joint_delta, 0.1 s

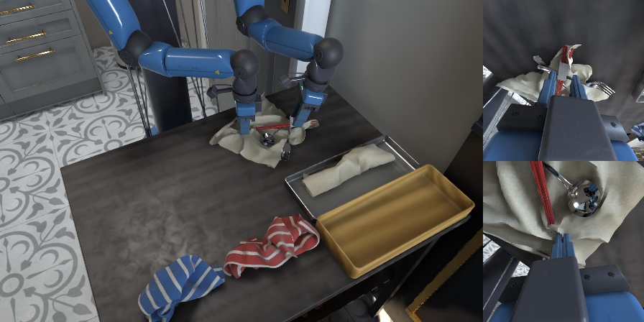R joints -42 14 87 0 -101 -26, 410 79 23, 0 0 -100, 92 -38 0, 2. L joints 8 9 97 13 -113 60, 464 226 48, -10 -22 -97, 90 -44 0, 30. Torso joints 650. Base. Camera 1104 -284 790, -58 30 -76, 46 89 -1

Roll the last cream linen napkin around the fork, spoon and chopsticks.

R500500500500500500502 L500500500500500501500 B500500500
